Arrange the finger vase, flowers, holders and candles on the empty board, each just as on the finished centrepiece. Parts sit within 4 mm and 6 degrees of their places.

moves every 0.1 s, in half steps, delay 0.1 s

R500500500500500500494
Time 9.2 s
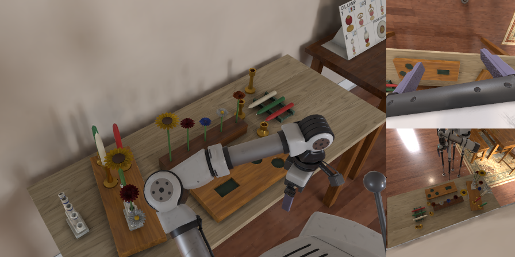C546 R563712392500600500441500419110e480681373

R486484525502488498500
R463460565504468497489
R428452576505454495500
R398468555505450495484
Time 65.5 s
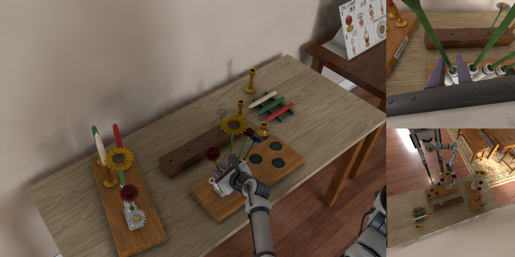C546 R516761451456549575576476560022e550733317

R510478478
R523454455498498500500e523454457
R531432444498496500500e530436450
R534422449498492500500e527436459
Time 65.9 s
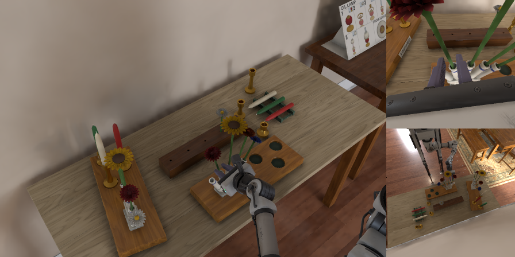C546 R519755445456550575576476561022e552729313

R537402459498486500500e519428472
R545384466496482501500
R548376473494480503500e504400501
R549384479494478503500e502394514
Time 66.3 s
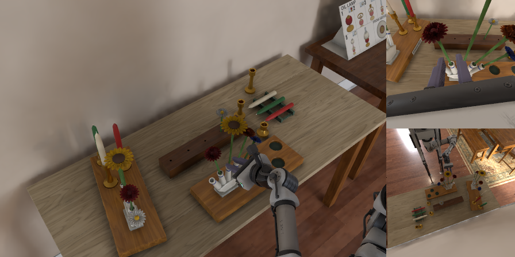C546 R527734437448551569569478569022e556714307

R548400496494478501500
R549418512494478501500
R548446532496478503500
R550470552496478503500e452420618
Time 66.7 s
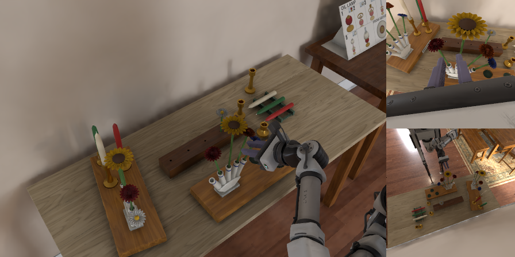C546 R536715436437553558558482579022e555693313

R550496574496478503500e428458665
R549518593494476503500e425472698
R549536607494478503500e455464715
R553542615494478503500
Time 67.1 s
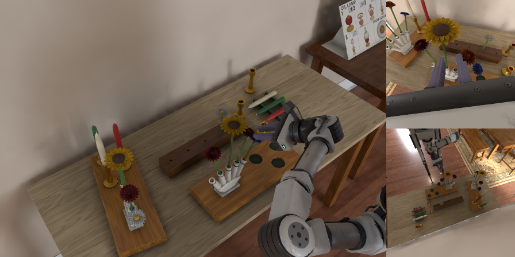C546 R546715452428553545545486588022e543683343

R553546617494478503500
R553548617496478501500
R547552616496478501500
R542554612494480501500
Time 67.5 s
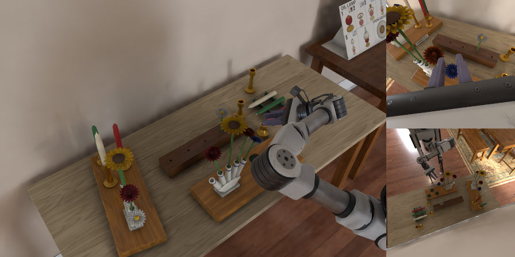C546 R557726478420553529528490595022e546677395

R529558607494480503500
R514564599494480503500e552540623
R492572593496478501500e549548603
R477578587496478501500
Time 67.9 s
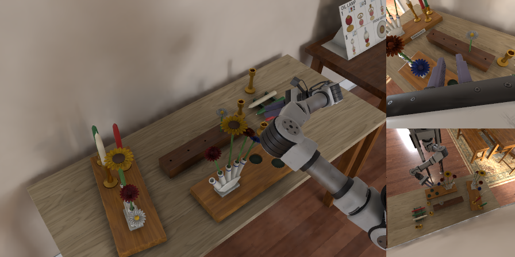C546 R560736497416551516515494599022e554683416

R459584580496480501500
R446588575494480501500
R431594571494480501500
R427596568496480501500
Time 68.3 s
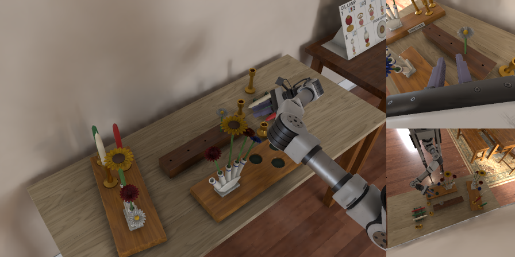C546 R552752512414550501499497600022e563695433

R427592560496482501500
R433586555496484501500
R448566542498490498500
R471536521500496498500
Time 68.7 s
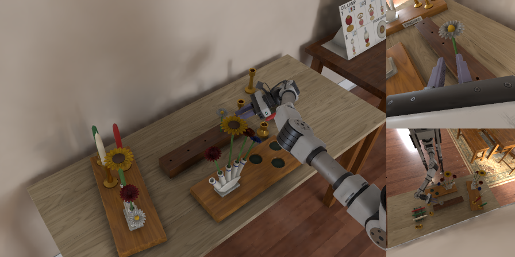C546 R538769524414549488486500599022e574713445

hold
hold
hold
hold
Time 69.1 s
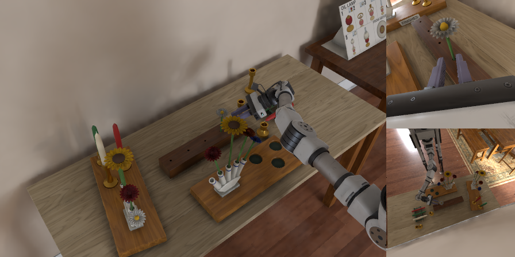C546 R536772526414549487485500599022e578717447

R500502500
R500502500
R500504500
hold
hold
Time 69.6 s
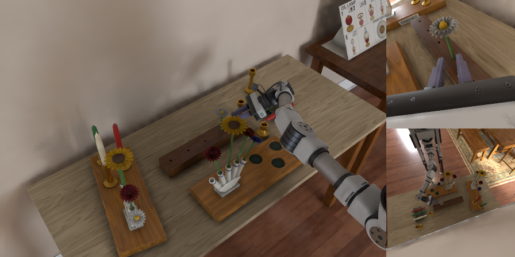C546 R536772526414550487485500599022e578718447

hold
R477514496498500500500
R454526494
R439534490
R444530492
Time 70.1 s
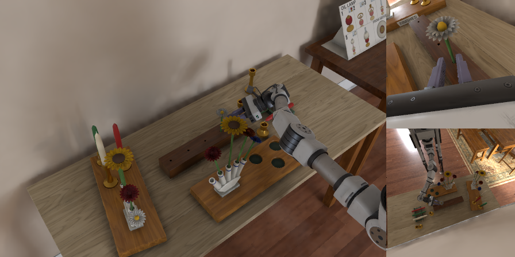C546 R530775525414549487485501599022e578720447

R454526492500500502500
R467520496
R482510499
R494504499
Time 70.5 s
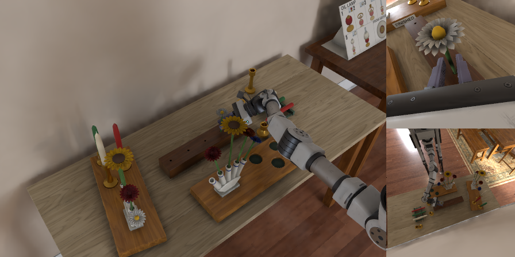C546 R521780524414549487485500599022e576724446

R500500500
R500500500500500500497
hold
hold
hold
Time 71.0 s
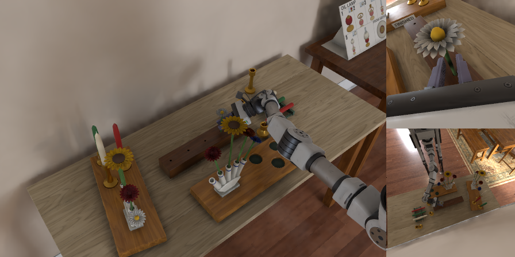C546 R521780524414549487485500599022e576724446

R500500500500500500497
hold
R500500500500500500497
hold
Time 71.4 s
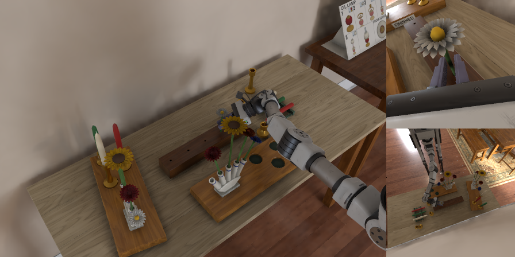C546 R521780524414549487485500599016e576724446

R500500500500500500497
hold
R500500500500500500497
hold
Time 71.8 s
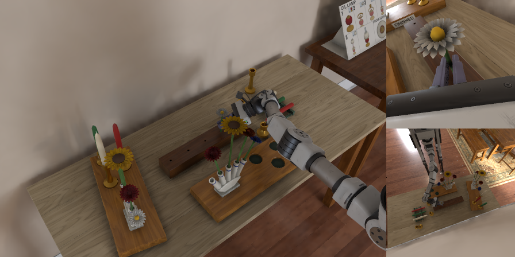C546 R521780524414549487485500599007e576724446

hold
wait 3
R500498500
hold
hold
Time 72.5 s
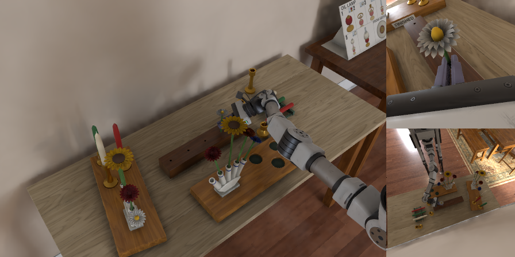C546 R521780524414549487485500599005e576724446

hold
R500470500
R500440500
R500418500500500498500
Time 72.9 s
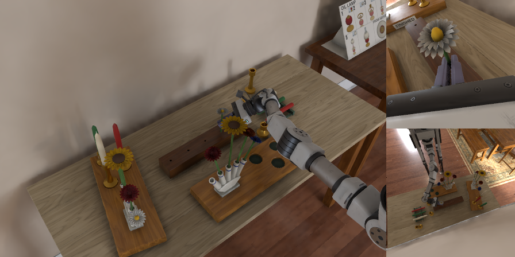C546 R521777524414549487485500599005e576723445

R501418496500502498500
R507408482504506497500
R512394463506510497500
R517380448509514494500
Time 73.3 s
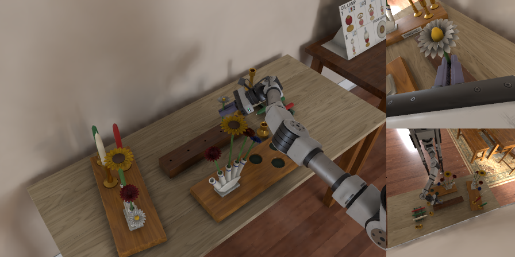C546 R522759521414550490488499599005e570711442

R524378439509516494500
R526384430509516494500
R529392422509516494500
R531400411509516492500e455426386
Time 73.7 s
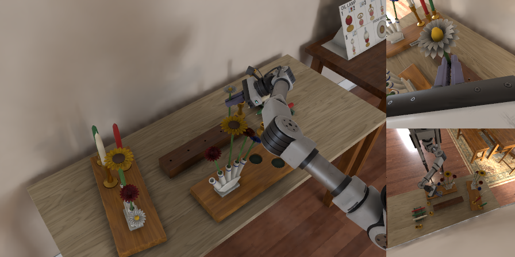C546 R527736509416553503499493600005e556690424

R536406404509516492500e455450382
R537410402509516492500e451480383
R535408400509516494500e459486383
R533410399509516494500e471482383
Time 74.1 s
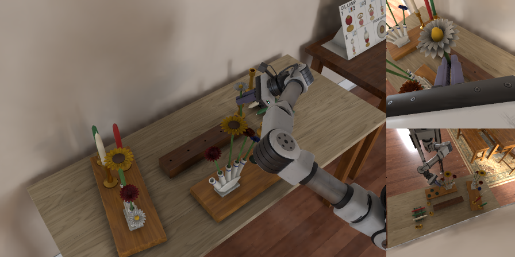C546 R534717490419557517511487599005e547679400

R533414399509516494500
R528426395509516494500
R521444391509516494500
R508466387509516492500
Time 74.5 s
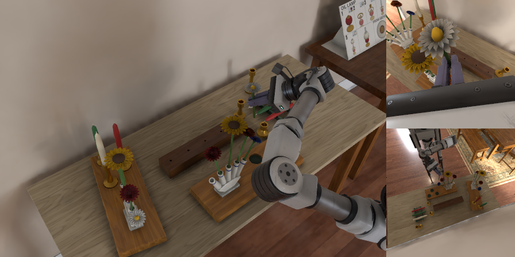C546 R541701469424558530522480595005e542675376

R499484382511516492500
R489506378511516492500e504566337
R478524378509516494500
R469542392509516494500
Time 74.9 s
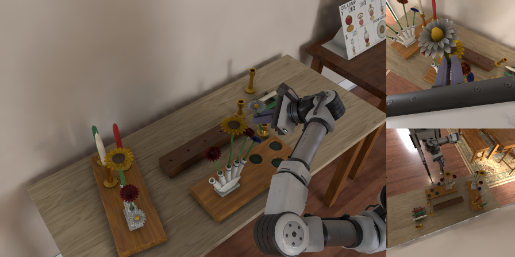C546 R541699445431559542532472591005e541684347

R460556412509518492500
R451572442509518492500
R443584465509516494500
R436598493509516494500
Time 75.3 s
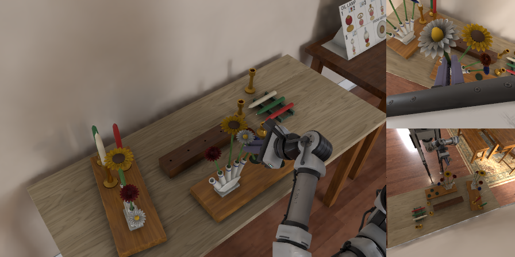C546 R532711429440559554541465584005e547709319

R429606513511516494500
R425612523511516494500
R429608525509516494500e530598497
R454572516
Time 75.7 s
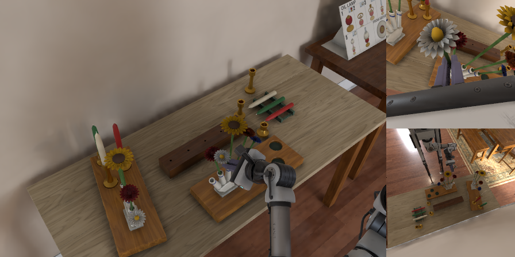C546 R518733432449557565549457576005e554736313

R481528507
R496502501500500500500
R500498500
hold
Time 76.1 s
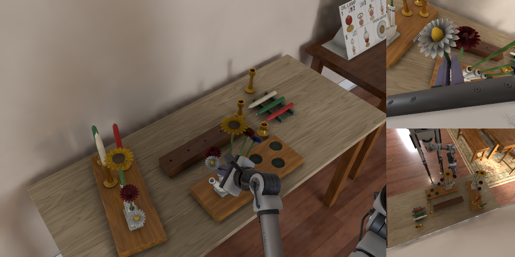C546 R514739433452556567551455574005e556743313

R487506504502504502500
R464516513505510503500
R446526518507514505500
R441528521509516505500
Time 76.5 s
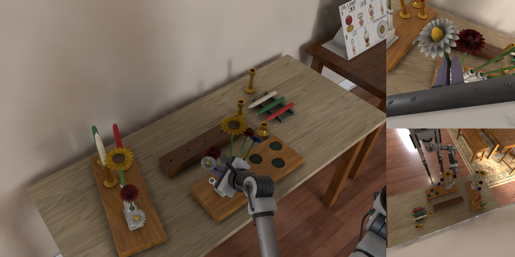C546 R510741435454554570554455571005e557745313

R447526520507514505500
R458522516505510503500
R476520512503506504500
R494520509502502502500
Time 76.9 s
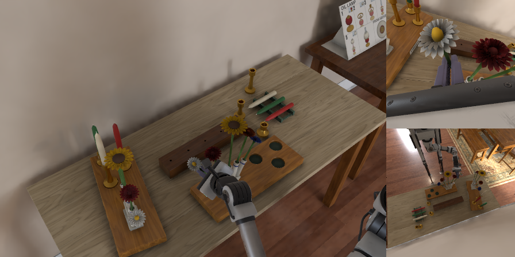C546 R500746438459550576562453564005e556749316

R508524509
R512526508
R514534510
R519542513e511522504
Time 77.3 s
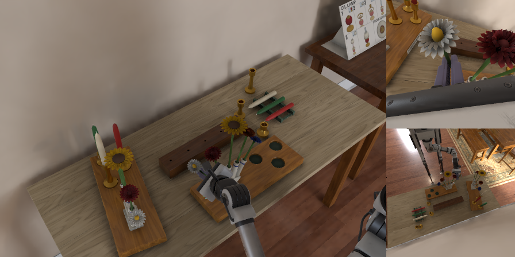C546 R501751440459549577562453563005e557753317

R521550517
R523552516
R521546515
R516534511
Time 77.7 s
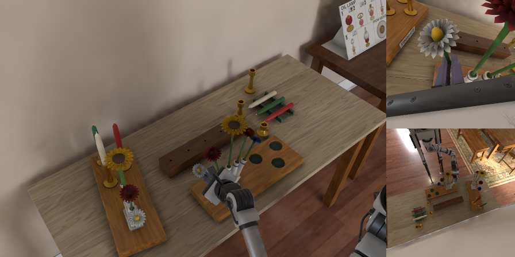C546 R505761443459549577562453563005e560759318

R509520506
R505510503
hold
hold
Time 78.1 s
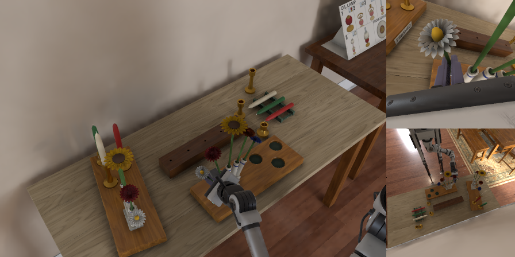C546 R507765445459549577562453563005e562763319

R498500500500500500517
hold
hold
hold
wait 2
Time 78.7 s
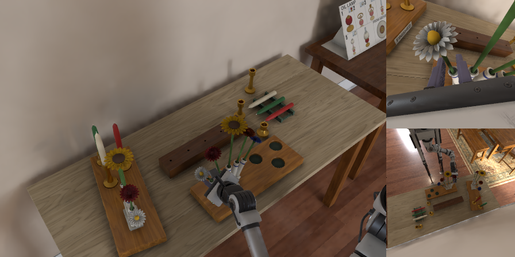C546 R507765445459549577562453563022e562763319

hold
hold
Re505512505
R500500498e516538520
Re524560534
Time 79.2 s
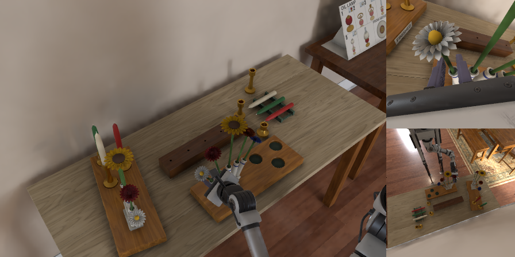C546 R507765445459549577562453563022e562763320

Re528566544
Re529564548
Re529560550
R500502500e529556552
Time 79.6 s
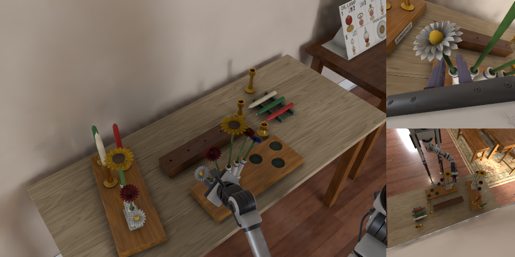C546 R507765445460549577562453563022e568776327

Re528552554
Re528548556
R504492487e523534539
R512474467e515512505
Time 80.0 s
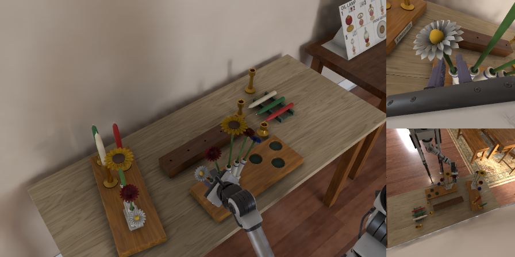C546 R507765445460549577562453563022e573786338

R520458450
R522454443
R533464435
R549480420
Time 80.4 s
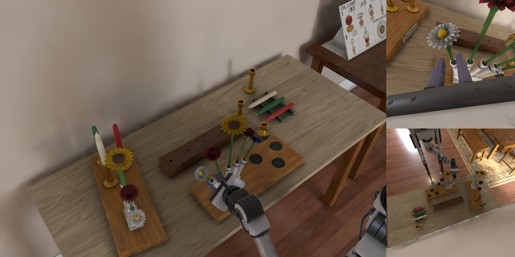C546 R512756433459549577562453563022e578788335

R565494409
R572500404
R558500425
R530500460
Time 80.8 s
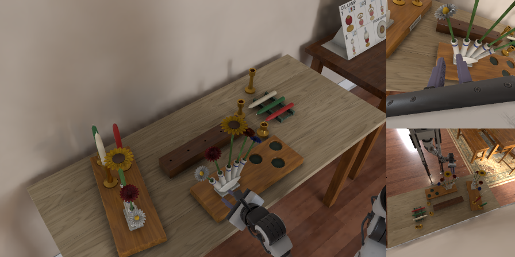C546 R525755415459549577562453563022e594795333

hold
hold
hold
hold
